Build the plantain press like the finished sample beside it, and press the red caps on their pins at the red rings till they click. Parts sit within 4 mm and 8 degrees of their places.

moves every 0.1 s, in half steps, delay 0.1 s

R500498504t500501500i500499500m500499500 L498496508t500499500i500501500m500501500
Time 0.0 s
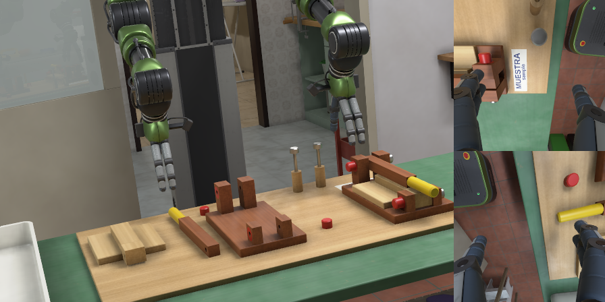C515 R445623673500600500523500403126t500425646i512574647m488574647e430536735 L554612686500600500477500597126t500575645i512426647m488426647e541518746

R501498503498500499500t500509500i500491500m500491500 L501496498494500499500t500491500i500509500m500509500
Rt500512500i500488500m500488500 L504496482485500498500t500488500i500512500m500512500
R499498502496500500500t500511499i500489499m500489499 L505496477482500496500t500489500i500511500m500511500
Rt500510499i500490499m500490499 Lt500489500i500511500m500511500
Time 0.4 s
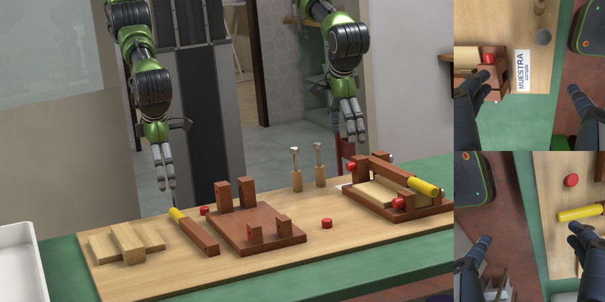C515 R445623673500600499523499403108t500437646i512562647m488562647e430537736 L555612683501600495477505597109t500564646i512438647m488438647e540521748

Rt500511500i500489500m500489500 L501494494t500489500i500511500m500511500
R499498506500500500500t500512500i500488500m500488500 Lt500489500i500511500m500511500
R500498504t500512500i500488500m500488500 Lt500489500i500511500m500511500
Rt500512500i500488500m500488500 Lt500489500i500511500m500511500
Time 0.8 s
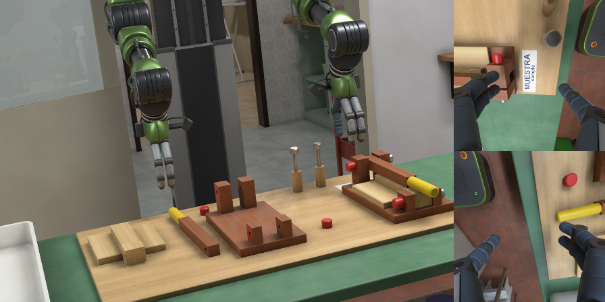C515 R445623673500600499522499403081t500450645i512548647m488548647e430537736 L555612682502600492478508597083t500551646i512451647m488451647e540522749

Rt500512500i500488500m500488500 Lt500489500i500511500m500511500
Rt500508500i500493500m500493500 Lt500489500i500511500m500511500
Rt500513498i500490499m500490499 Lt500489500i500512500m500512500
Rt500504500i500496500m500496500 Lt500488500i500512500m500512500
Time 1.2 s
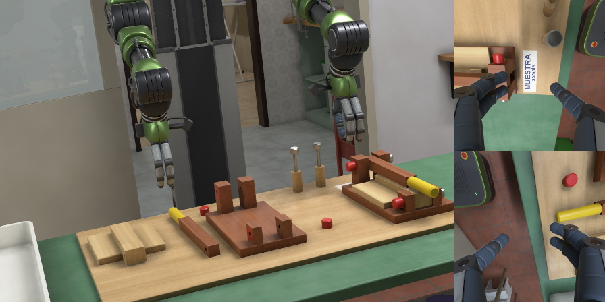C515 R445623673500600499522499403056t500463645i512537646m488537646e430537736 L555612682502600492478509597056t500537646i512464647m488464647e540522749

Rt500514497i500488498m500488498 Lt500488500i500512500m500512500
Rt500499501i500499501m500499501 Lt500487500i500513500m500513500
Lt500492498i500506499m500506499
Ri500504501m500504501 Lt500477491i500518494m500518494
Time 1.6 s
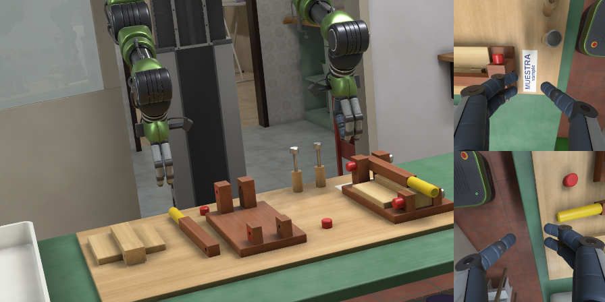C515 R445623673500600499522499403046t500468645i512532647m488532647e430537736 L555612682502600492478509597028t500523646i512478647m488478647e540522749

Lt500496499i500503499m500503499
Lt500485494i500513496m500513496
R498498503500502500500 Lt500507503i500496502m500496502
R496496495494508499500 L498498511492500498500t500507503i500496502m500496502
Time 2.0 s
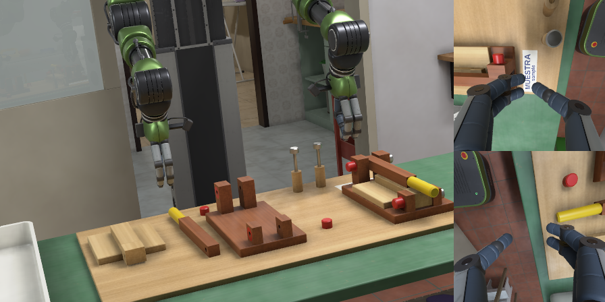C515 R445623673500600499522499403051t500466646i512533647m488533647e430537736 L555612682502600492478509597005t500510641i512488644m488488644e540522749

R492496486489518498500 L496498514483500497500
R487494478482528499500 L495500520473500495500
R481490477480536497500 L494496525463502492500t500502501
R476486478480542497500 L494486529458508488500
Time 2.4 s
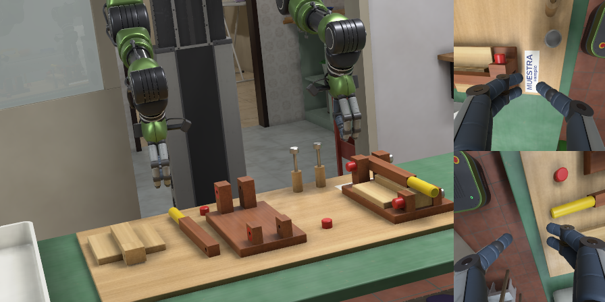C515 R444622669500600492510492401051t500466646i512534647m488534647e428540738 L555612683504598480478520595020t500519645i512482646m488482646e537537761

R472482481483548497500 L493472531456518487500
R470478484485550498500 L492458533462528486500
R469478490486552496500 L493450535468536483500
R468474495489552495500 L492448540474540482500
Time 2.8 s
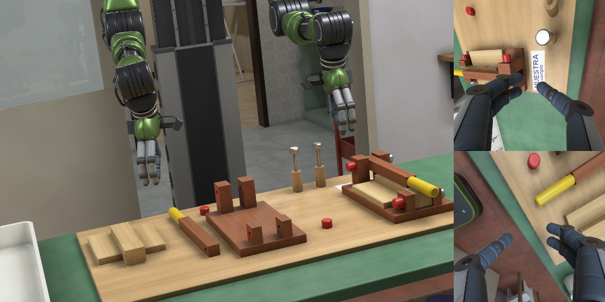C515 R439619666498599483484483403051t500466646i512534647m488534647e424544742 L554607687507591459492541591021t500520645i512482646m488482646e533551779

R469472500490552494500 L491450546479544480500
R469468505491552495500 L489450549485544479500
R470468510493550493500 L488452554490546478500
R470466515495550492500 L487452555493546477500
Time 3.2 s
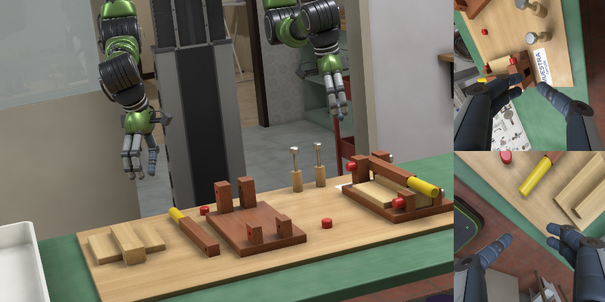C515 R434615666496598479457479412051t500466646i512534647m488534647e421548748 L552599694506586449518550585021t500520645i512482646m488482646e529557792

R471464517496550491500 L488452558496546476500
R470462522499552490500 L487452560497546475500
R473460526499552490500 L486452562499546474500
R475456529498550487500 L485450566499546474500
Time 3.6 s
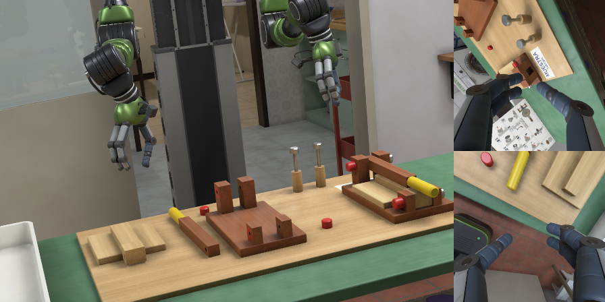C515 R430609668495598479434481428051t500466646i512534647m488534647e417552754 L550591703504584446545547576021t500520645i512482646m488482646e527561802

R476456532499550486500 L486450569501544472500
R478452536500550484500 L484448572503544472500
R481450540503550483500 L482446576504544470500
R483448543503550483500 L482442580507542469500
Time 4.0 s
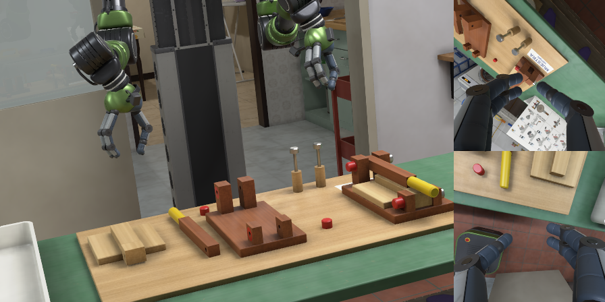C515 R426602674497598480415487448051t500466646i512534647m488534647e415555762 L547583714503584446568538563021t500520645i512482646m488482646e524563812

R485444547504550482500 L481440585510542469500
R490448548504544482500 L479438588511540467500
R493454542505536484500 L478434594513538468500
R496468533503524488500 L479438588512534470500
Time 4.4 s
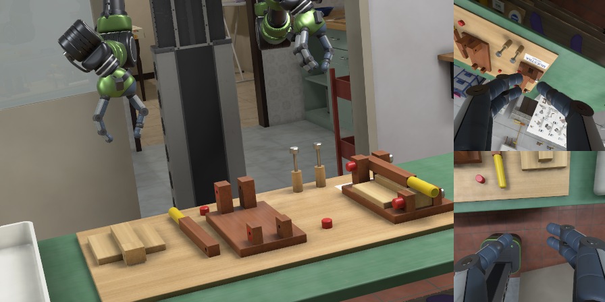C515 R424595680502598483405497471051t500466646i512534647m488534647e413558769 L544574727506586450586521547021t500520645i512482646m488482646e523563823

R499480518502514492500 L483446578511528474500
L487462555509518482500
R501496503 L494480534506510490500
hold
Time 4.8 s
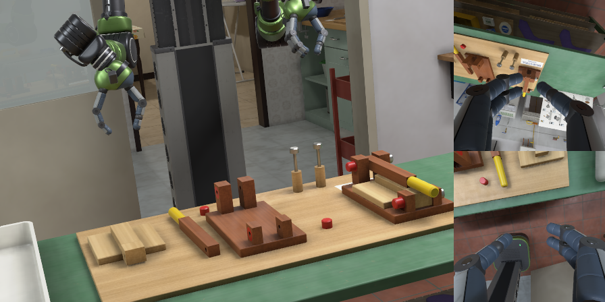C515 R424592683504599483403500476051t500466646i512534647m488534647e413559771 L542567737510588453593509537021t500520645i512482646m488482646e523563829

hold
hold
hold
hold
hold
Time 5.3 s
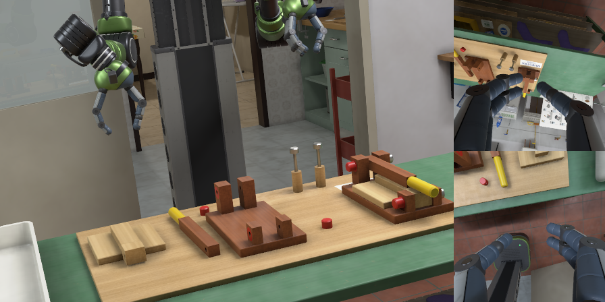C515 R424592683504599484403500476051t500466646i512534647m488534647e413559771 L542567737511588454593508536021t500520645i512482646m488482646e523563830

R500498504 L501498503
L500498504
hold
hold
hold
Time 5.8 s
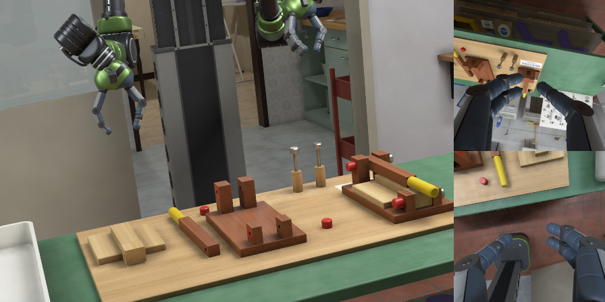C515 R424592683504599484403500476051t500466646i512534647m488534647e413559771 L542567738511588454593508536021t500520645i512482646m488482646e523563830

R501498503
B503499501
B510496502
B520492504
B530488506
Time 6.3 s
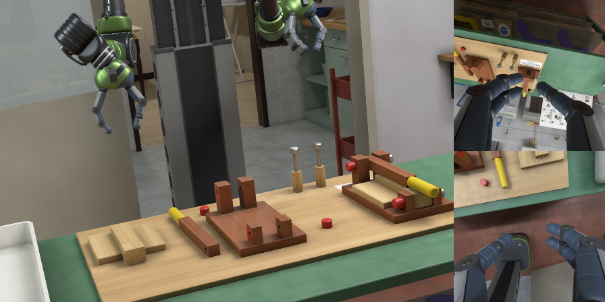C515 R424591680504598483403500476051t500466646i512534647m488534647e412559767 L542566736511588453593508537021t500520645i512482646m488482646e523563826

B540485508
R498504492 B547482509
B552480511
B555479512
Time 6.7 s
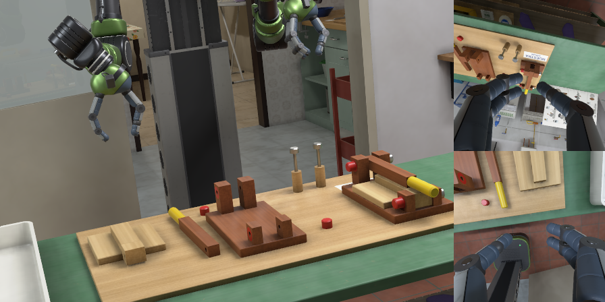C515 R426592658505599484404500473051t500466646i512534647m488534647e411559745 L542567716512588454592508539021t500520645i512482646m488482646e520563808

B557479512
B556479511
B553480511
B549481510
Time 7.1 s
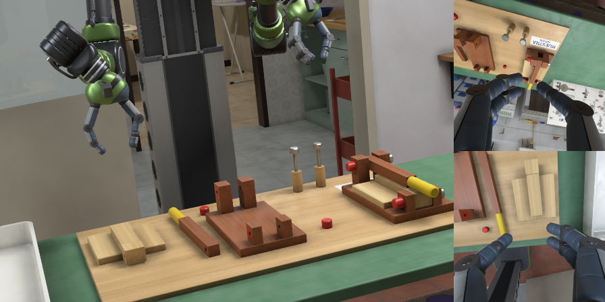C515 R428592631505599484405500470051t500466646i512534647m488534647e411559719 L542567694514588454590508542021t500520645i512482646m488482646e518563785

B543484509
B535487507
B525490505
B515494503
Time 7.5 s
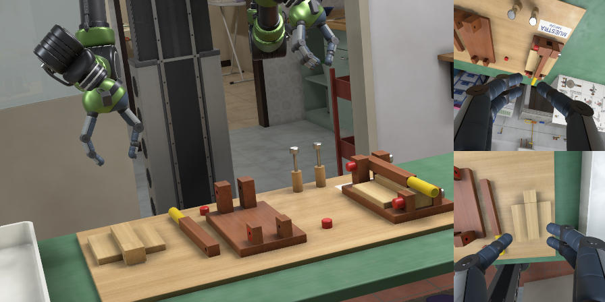C515 R430592614506599484405500468051t500466646i512534647m488534647e411559702 L543567679515588455589507544021t500520645i512482646m488482646e517563770

hold
hold
hold
hold
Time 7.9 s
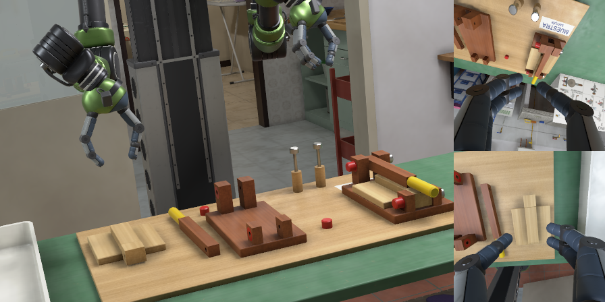C515 R431592614506599484405500468051t500466646i512534647m488534647e412559701 L543566679515588455589508544021t500520645i512482646m488482646e517563769

hold
hold
hold
hold
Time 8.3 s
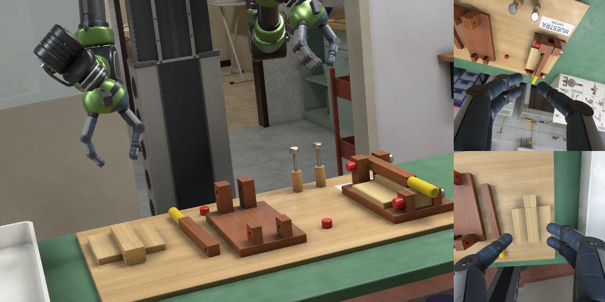C515 R431592613506599484405500468051t500466646i512534647m488534647e412559700 L543567678515588455589508544021t500520645i512482646m488482646e517563768

hold
hold
hold
hold
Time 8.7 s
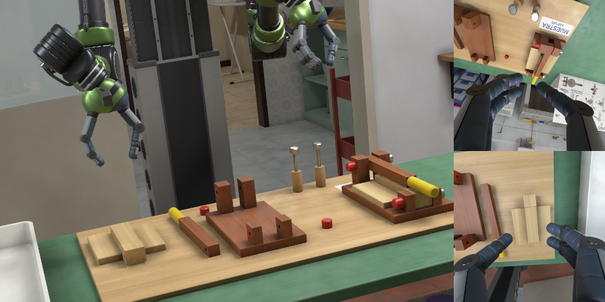C515 R431592613506599484405500468051t500466646i512534647m488534647e412559700 L543567679515588455589508544021t500520645i512482646m488482646e517563769

hold
R499500502 L499502502
R501508503e500510500 L501510503e500510500
R500524504e500526500 L500524504e500526500
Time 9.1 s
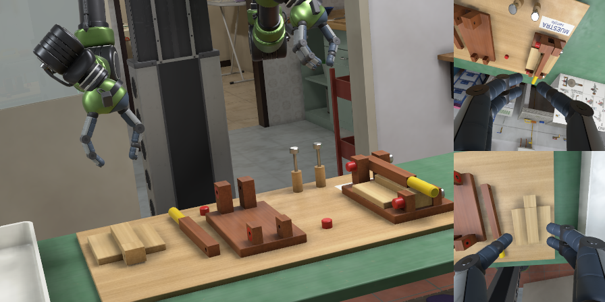C515 R431592613506599484405500468051t500466646i512534647m488534647e412559700 L543567678515588455589508544021t500520645i512482646m488482646e517563769

R500542504e500542500 L500542504e500542500
R501560503e500552500 L501560503e501552503
R500566500e500556500 L499568502e500556504
R500564500e500558500 L500566500e501558503
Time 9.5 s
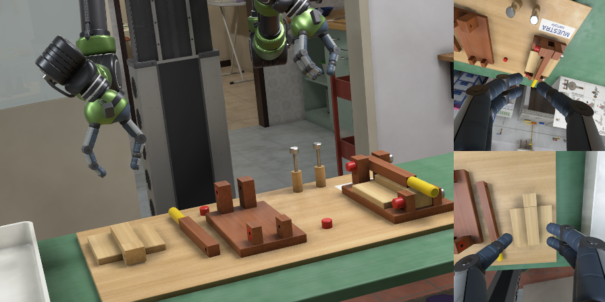C515 R431600613506599484405500468051t500466646i512534647m488534647e412566700 L543575678515588455589508544021t500520645i512482646m488482646e517570769

R499558502e500558500 L501558503e500558500
R501556503e500558500 L501556503e501558498
R501556503e500558500 L501556503e501558498
R501556503e501558498 L501556503e499558497
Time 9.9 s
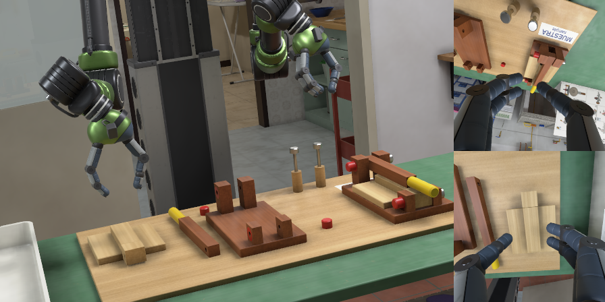C515 R431610613506599484405500468051t500466646i512534647m488534647e412575701 L543585678515588455589508544021t500520645i512482646m488482646e517579770

R501556503e501558498 L501556503e499558497
R499552502e499558497 L501552503e500558496
R499540502e500554496 L499540502e500556488
hold
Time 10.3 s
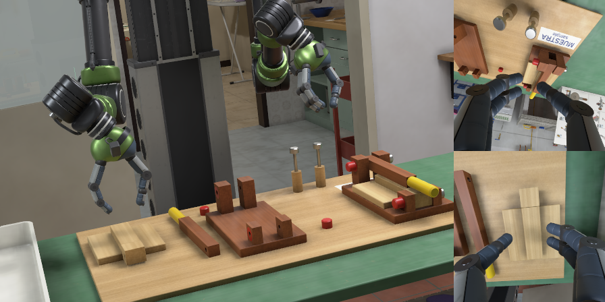C515 R431618613506599484405500468051t500466646i512534647m488534647e412584700 L543593678515588455589508544021t500520645i512482646m488482646e517588769

hold
hold
hold
R501502503
R499512502
